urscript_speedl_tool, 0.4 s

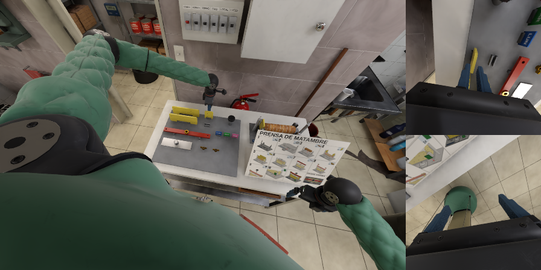R 434 693 93, 0 100 0, 88 0 -48, 110. L 43 735 682, 0 100 -1, -20 -1 -98, 16. Base. Head 29 57. Camera 855, 0 85 53, 100 0 0

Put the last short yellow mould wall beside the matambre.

speedl(in_tool([0.000, 0.000, 0.000, 0.00, 0.00, 0.00]), a=5) # right
rq_move(0) # right
speedl(in_tool([-0.003, 0.000, 0.002, 0.00, 0.00, 0.00]), a=5) # left
rq_move(219) # left
set_base([0.000, 0.000, 0.000])
set_head([0.00, 0.00])
